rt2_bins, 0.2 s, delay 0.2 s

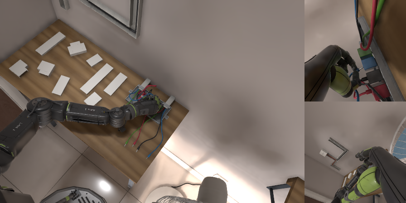R 307 -169 384, -11 99 -1, 99 11 -1, 96, tips 15 -12 123, 21 106 124, 4 106 125, -13 107 122, -28 104 102. L 700 224 59, 78 53 -34, -58 81 -7, 0, tips 18 -38 107, 19 -54 109, 6 -45 62, -10 -43 56, -22 -42 50. Base. Camera 321 -88 1043, 33 27 -90, 80 -59 11

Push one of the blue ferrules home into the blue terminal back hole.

0 128 128 128 128 128 128 0 128 128 128 128 128 128 128 128 128 128 128 128 128 128 128 128 128 125 128 128 128 255 128 128 128 128 128 128 128 128 128 128 128 128 128 128 128 128 128 128
